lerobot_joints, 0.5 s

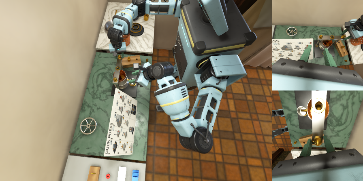R joints 96 18 -85 81 -94 93 -31, 506 -69 1037, 0 0 -100, 100 7 0, 39. L joints 100 63 -68 135 -105 78 49, 422 202 1198, 60 -28 -75, -42 -91 0, 42. Torso joints 508. Base. Camera 427 522 1801, -3 -37 -93, -100 8 0
{"right_j1.pos": 96.1, "right_j2.pos": 18.3, "right_j3.pos": -85.1, "right_j4.pos": 81.2, "right_j5.pos": -94.4, "right_j6.pos": 92.9, "right_j7.pos": -31.5, "right_grip.pos": 35, "left_j1.pos": 100.4, "left_j2.pos": 62.8, "left_j3.pos": -67.9, "left_j4.pos": 134.9, "left_j5.pos": -104.8, "left_j6.pos": 77.6, "left_j7.pos": 48.5, "left_grip.pos": 38, "t1.pos": 507.7, "forward.pos": 0.0, "left.pos": 0.0, "turn_left.pos": 0.0}

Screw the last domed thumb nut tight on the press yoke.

{"right_j1.pos": 96.9, "right_j2.pos": 18.1, "right_j3.pos": -86.3, "right_j4.pos": 81.0, "right_j5.pos": -93.6, "right_j6.pos": 92.4, "right_j7.pos": -96.0, "right_grip.pos": 35, "left_j1.pos": 100.4, "left_j2.pos": 62.8, "left_j3.pos": -67.9, "left_j4.pos": 134.9, "left_j5.pos": -104.8, "left_j6.pos": 77.6, "left_j7.pos": 48.5, "left_grip.pos": 38, "t1.pos": 507.7, "forward.pos": 0.0, "left.pos": 0.1, "turn_left.pos": 0.0}
